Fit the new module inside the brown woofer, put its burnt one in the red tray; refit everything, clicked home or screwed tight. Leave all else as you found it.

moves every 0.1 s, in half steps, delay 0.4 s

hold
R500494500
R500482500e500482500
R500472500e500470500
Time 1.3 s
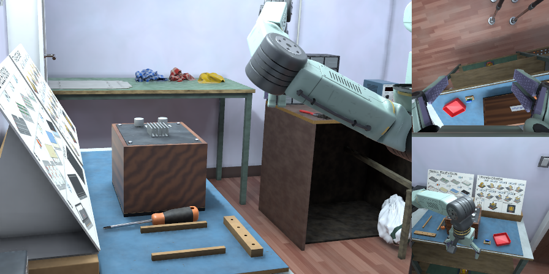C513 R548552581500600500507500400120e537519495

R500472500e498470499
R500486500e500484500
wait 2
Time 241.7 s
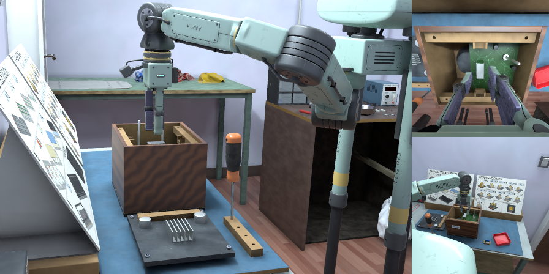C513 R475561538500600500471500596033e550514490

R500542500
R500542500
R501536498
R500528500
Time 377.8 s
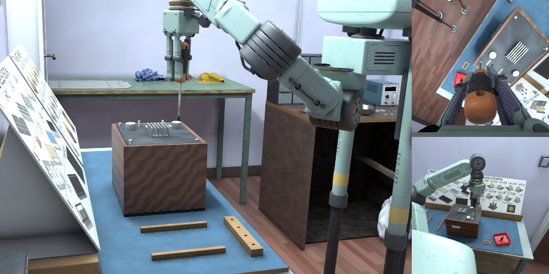C513 R487531565499600501442500419029e535513500

R501486503500424500500
R501488503499402502500e540446509
R501492503499392502500e534456509
R503496504500390500500e509488505
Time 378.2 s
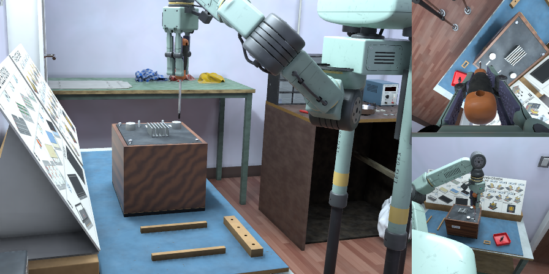C513 R487529564500600500452500412029e536510501

R500500504500388500500e499500502
R500500504500390500500e499498502
R502500505500390500500e497500501
R502500505500388500500e496502500
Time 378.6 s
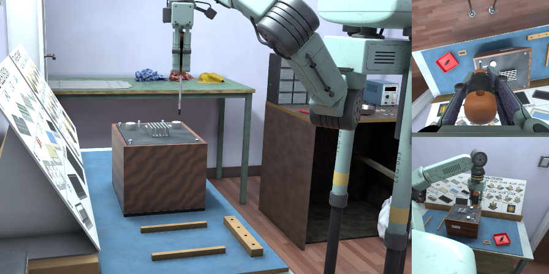C513 R487527565500600500522500402029e543500503

R500500504500388500500e499498502
R500500504500390500500e497500501
R500500504500388500500e496504500
R499500502500388500500e496506500
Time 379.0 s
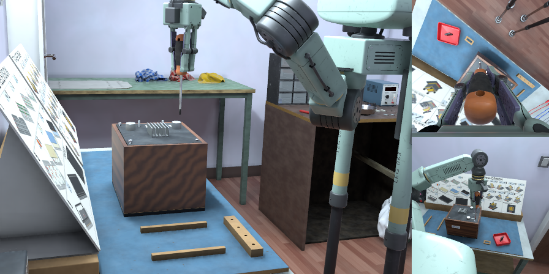C513 R487527566500600500591500458029e542500503

R499498502500388500500e497504501
R500498500500388500500e502498501
R498498499500388500500e503496499
R497500496500390500500e501500498
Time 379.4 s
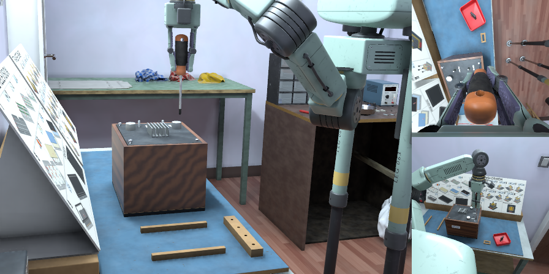C513 R487527567500600500593500537029e542501504

R497500496500390500500e499504497
R498500495500388500500e503500499
R498500495500392500500e504498500
R498500495500390500500e501502498
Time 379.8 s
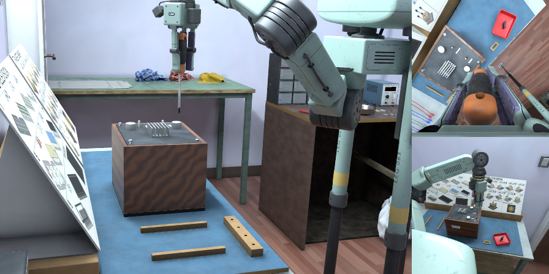C513 R487527567500600501536499593028e542500504

R498500495500388500500e499504497
R498500495498388499500e501500498
R500500496498390499500e504496500
R500500496500388500500e507494499
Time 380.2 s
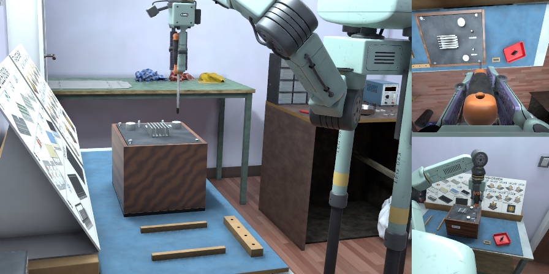C513 R487527566500600501467499594028e542500503

R501502498500390500500e513488500
R501502498500396500500e520478506
R500500500500434500500
hold
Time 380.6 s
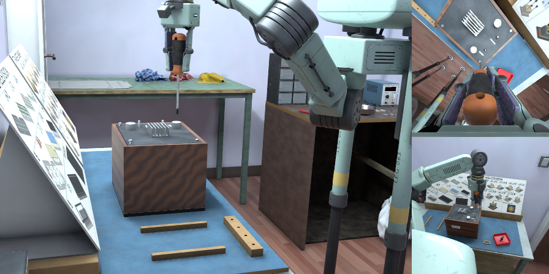C513 R486527565500600500408500539028e542500503

hold
R500500500500500500500
hold
R502502501500498500500
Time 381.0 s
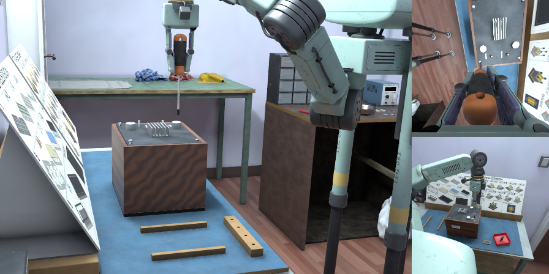C513 R486527564500600500402500481028e546497504

R499512506500484500500e496504498
R497524510500472500500e495506497
R499524506500480500500
R501518503500500500500
R502508501500540500500
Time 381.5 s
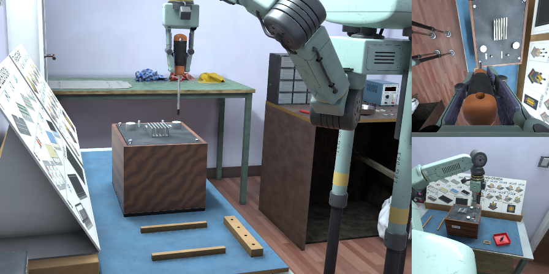C513 R486527564500600500402500480028e546497504

R502506501500580500500
R502504501500600500500e462554487
R502502501502602501500
R503502499502606501500
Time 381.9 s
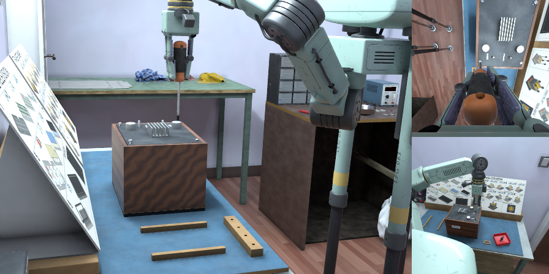C513 R486532566500600500405500468028e545498503

R503502499503606499500e484530492
R503502499503604499500e501508494
R503502499503604499500e501508494
R503502499503602499500e500506496
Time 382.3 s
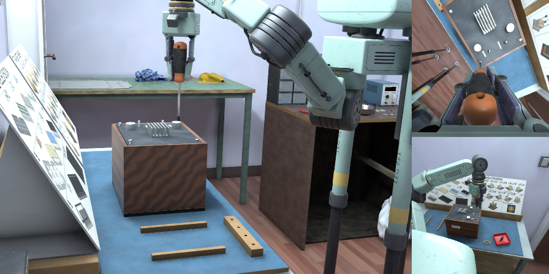C513 R487532566500600499405500532028e538507501

R503502499501604498500e505500496
R503502499501604498500e502504496
R502500496501600498500e501504498
R500500496502602496500e504500497
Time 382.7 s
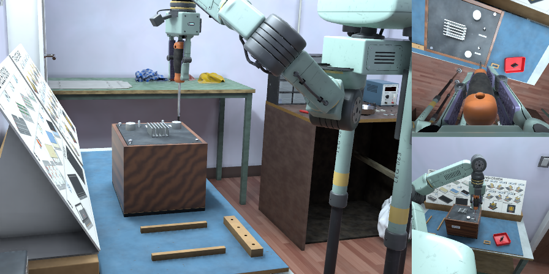C513 R487532565499600499462500592028e536511500

R500500496502602496500e498504499
R499500497501604498500e500500500
R499500497499604497500e502496501
R499500497499602497500e495502502
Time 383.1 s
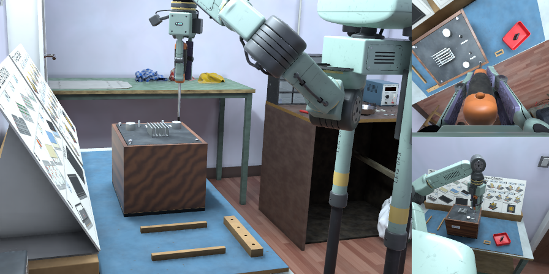C513 R488532565499600499528501596028e537511500

R499500497499600497500e496500503
R499500497499602497500e501494503
R498500499498602499500e496500503
R498500499498604499500e495498504
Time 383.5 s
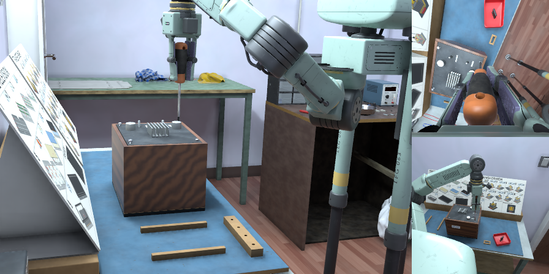C513 R487532564499600500590501543028e537511500

R496500500498604499500e493500505
R496500500498602499500e495500504
R497500501498604499500e495498504
R497500501497602501500e498496504
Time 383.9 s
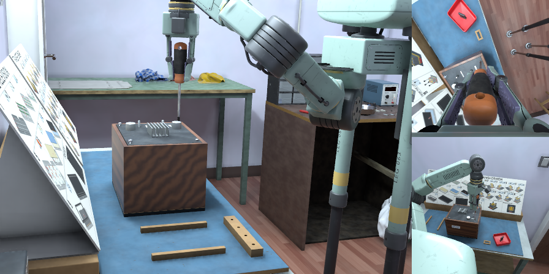C513 R487532564499600501598501480028e537511500

R497500501497594501500e503490504
R497500501497560501500
R498500499499522502500
hold
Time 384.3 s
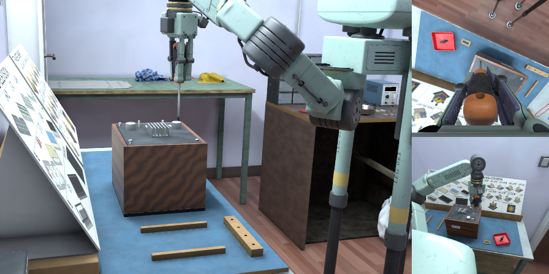C513 R486532564501600501556500417028e536511500

hold
R500496500497494501500
R500494500497488501500
R501492498499484502500
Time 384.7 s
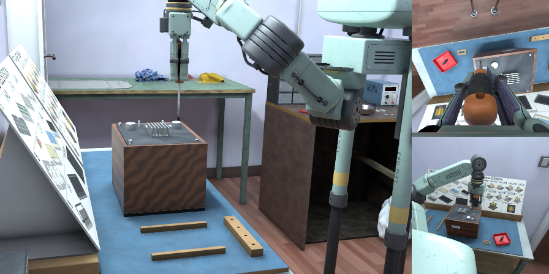C513 R486532565501600501514500401028e536511501

R501492498499478502500
R500494500500448500500e525468504
R500498500500416500500
R502498496500400500500e528468503
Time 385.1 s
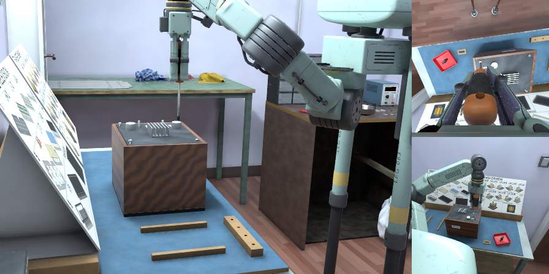C513 R486532565501600500518500402028e536510501

R504498497500398500500e517482502
R503500499500396500500e507494499
R503500499500396500500e501502498
R503500499500396500500e501502498
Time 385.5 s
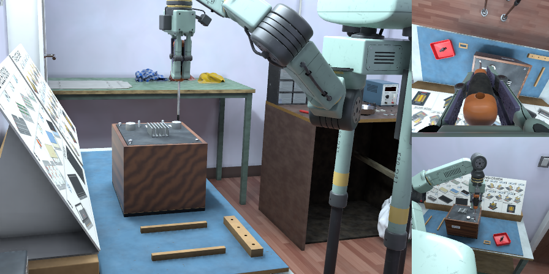C513 R486531564500600500561500421028e542503502

R503500499500396500500e501500498
R502500501500396500500e498504499
R502500501500396500500e504496500
R502500501500392500500e506494501
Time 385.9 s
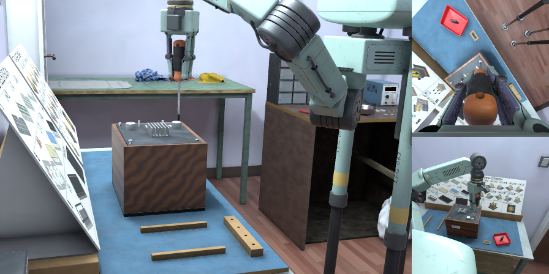C513 R486531564500600500597500476028e543502502

R503498504500392500500e500498500
R503498504500394500500e496506500
R501500503500394500500e497502501
R501500503500396500500e499498502
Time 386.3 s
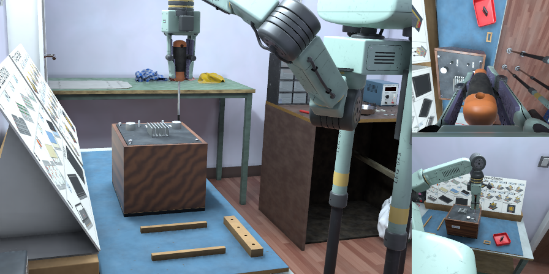C513 R487531564500600500587499550028e544502501

R501500503500396500500e496502500
R499500502500394500500e493504501
R497500501500394500500e496500503
R498498504500394500500e498498504
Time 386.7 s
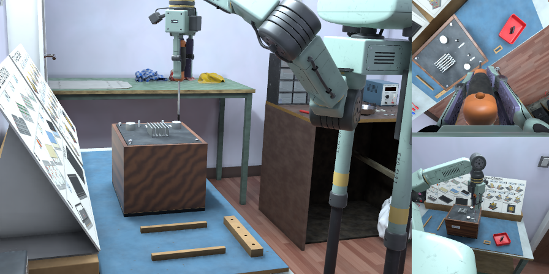C513 R487531565500600501525499597028e544502501

R498498504500396500500e495502502
R497500501500394500500e500496504
R498500499500394500500e503492504
R497500501500396500500
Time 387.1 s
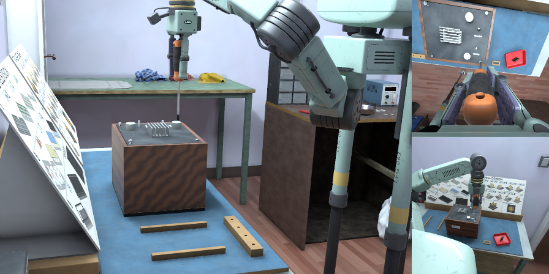C513 R487531565500600500451499587028e543502501

R497500501500400500500e521470511
R498500499500428500500e512484506
R498502499500458500500
R500508500500478500500e501500498
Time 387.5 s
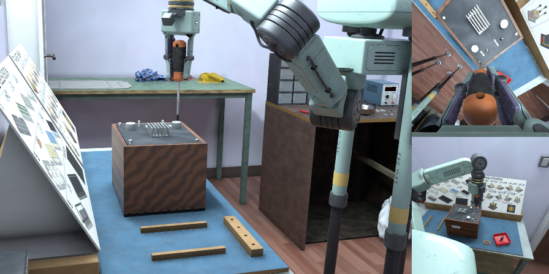C513 R486531565500600500404500527028e543501502

R502510501500494500500e497508496
R500506500500538500500e482526491
R500506500500584500500
R500504500500608500500
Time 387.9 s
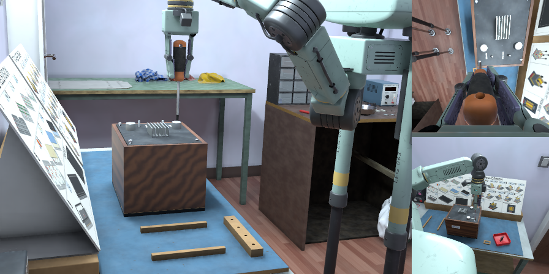C513 R486531565500600500404500474028e546497503

R501504498502610501500
R501504498501612503500
R501504498501614503500e481532493
R501504498502612501500e500508496
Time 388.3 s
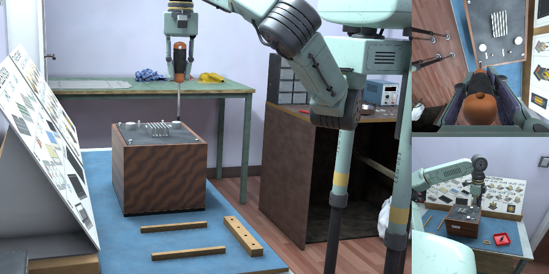C513 R486532566500600500400500499028e543502502

R501504498502612501500e500508496
R499504497502614501500e497510496
R499504497500612500500e502502496
R499502497500612500500e506496497
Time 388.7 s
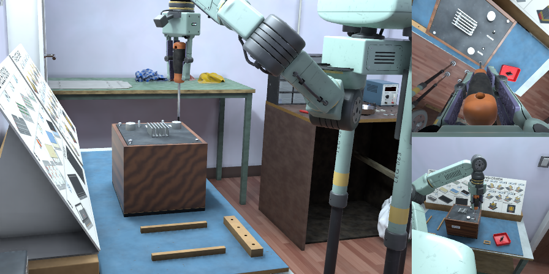C513 R487532565500600500430500572028e536510501

R499502497500614500500e504500497
R499502497500612500500e501502498
R499502497500610500500e504500497
R497502496500612500500e498504499
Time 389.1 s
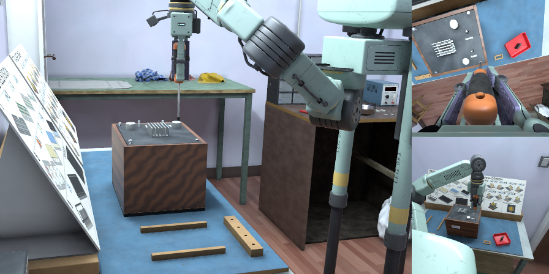C513 R487532565500600500504500600028e536511500

R496502498500610500500e496506500
R496502498498610499500e499498502
R498502499498610499500e504492502
R498502499500614500500e497502501
